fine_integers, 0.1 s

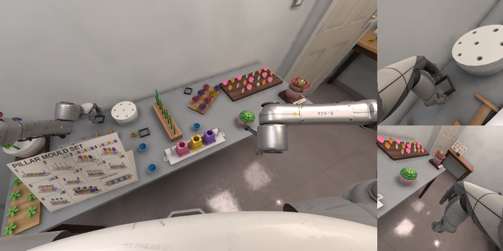R 384 -351 200, 0 0 -100, 50 -87 0, 36, tips 13 15 134, 16 86 136, 7 47 80, -11 43 71. L 736 469 55, 2 1 -100, -100 3 -2, 45, tips 13 -19 134, 25 -81 135, 7 -81 135, -11 -46 61. Base. Head -6 55. Camera 128 -7 784, 56 -6 -82, -11 -99 0
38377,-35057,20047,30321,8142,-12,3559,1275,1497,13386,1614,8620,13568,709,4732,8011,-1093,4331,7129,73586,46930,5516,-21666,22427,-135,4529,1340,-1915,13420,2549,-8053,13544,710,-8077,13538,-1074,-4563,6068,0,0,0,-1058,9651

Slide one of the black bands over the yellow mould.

38347,-35074,20056,30336,8147,4,3559,1234,1444,13387,1615,8708,13564,710,4733,8021,-1070,4306,7089,72402,44292,9504,-20093,23940,-52,3083,1448,-3338,13181,2469,-7303,13433,680,-7331,13308,-1072,-4560,6060,-5,-8,1,-1052,9651
